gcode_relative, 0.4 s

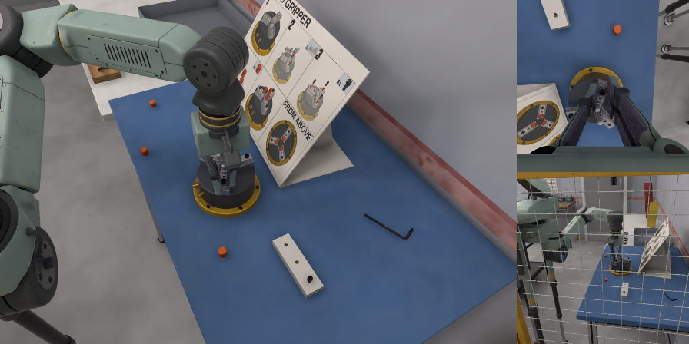R 575 56 103, 0 0 -100, -98 19 0, 15. Camera 419 -334 601, 33 57 -75, 88 -47 4

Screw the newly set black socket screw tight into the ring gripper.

G91 G1 X5.4 Y1.1 Z-0.1 A0.0 B-0.1 C51.1 S14.9
